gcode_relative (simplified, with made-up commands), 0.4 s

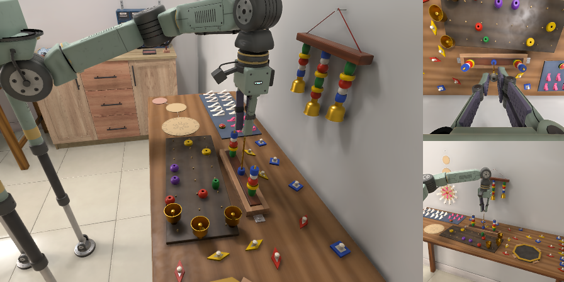R 757 -241 173, 0 0 -100, -1 100 0, 16. Base. Camera 564 -737 468, 18 82 -54, 98 -21 1

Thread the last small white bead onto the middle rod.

G91 G1 X0.0 Y0.3 Z-7.6 A0.0 B0.0 C0.0 S13.8
